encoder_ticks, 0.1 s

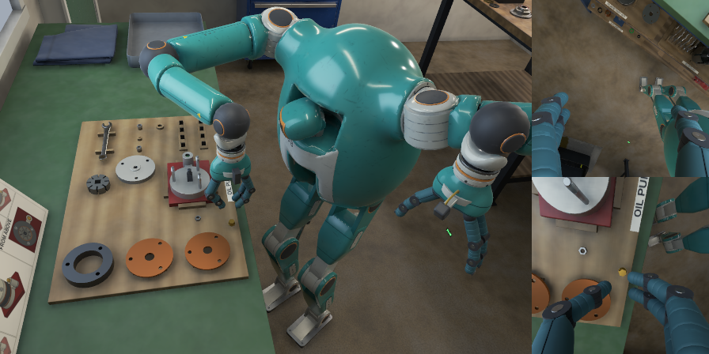R joints 92 36 -69 110 87 -93 -69, 373 -6 95, 0 -1 -100, -95 32 0, 20, tips 0 -20 145, 12 17 146, -12 18 146. L joints 95 128 -61 134 -57 96 -59, 233 399 265, 1 0 -100, 0 -100 0, 126, tips 0 75 145, 12 -74 147, -12 -74 147. Torso joints 471. Base. Camera 787 511 822, -51 -50 -69, -75 66 7
3096,2455,1264,3296,3043,986,1264,20,0,-20,145,12,17,146,-12,18,146,3126,3509,1355,3568,1395,3144,1382,126,0,75,145,12,-74,147,-12,-74,147,471,0,0,2048

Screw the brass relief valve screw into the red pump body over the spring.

3073,2439,1242,3287,3005,1008,1245,22,0,-20,145,12,19,146,-12,19,147,3126,3508,1355,3567,1395,3144,1382,126,0,75,145,12,-74,147,-12,-74,147,471,0,0,2048
